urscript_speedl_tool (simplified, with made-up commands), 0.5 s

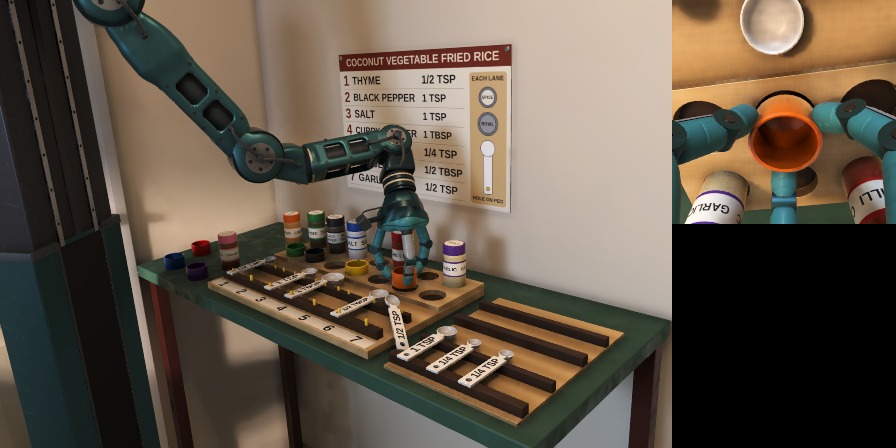R 100 421 1076, 0 100 0, -9 0 100, 41, tips 0 -28 152, 25 15 152, -25 15 152. Base. Camera 479, -2 28 96, 100 7 0

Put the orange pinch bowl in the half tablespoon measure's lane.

speedl(in_tool([-0.001, 0.002, 0.008, 0.02, 0.01, 0.00]), a=5)
rq_move(210)
set_thumb([0.000, 0.000, 0.000])
set_index([0.000, 0.000, 0.000])
set_middle([0.000, 0.000, 0.000])
set_base([0.000, 0.000, 0.000])
